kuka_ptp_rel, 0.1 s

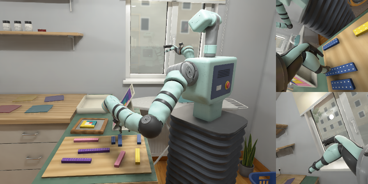R joints 39 28 8 129 44 -85 107, 515 -227 499, 74 64 -19, 66 -65 38, 81, tips 13 -10 103, 18 89 104, 3 90 105. L joints -20 53 14 115 126 -108 -64, 241 387 68, 19 0 -98, 20 98 4, 25, tips 12 -13 105, 13 -65 105, 5 -37 62. Torso joints 365. Base. Camera -496 944 551, 72 -64 -27, -66 -75 2

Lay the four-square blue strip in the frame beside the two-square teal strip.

R: PTP_REL {A1 0.08, A2 0.03, A3 0.03, A4 0.00, A5 0.07, A6 -0.10, A7 0.05}
L: PTP_REL {A1 -0.61, A2 -0.97, A3 -0.72, A4 1.67, A5 1.38, A6 -2.63, A7 -3.58}
L: GRIP(25.3)
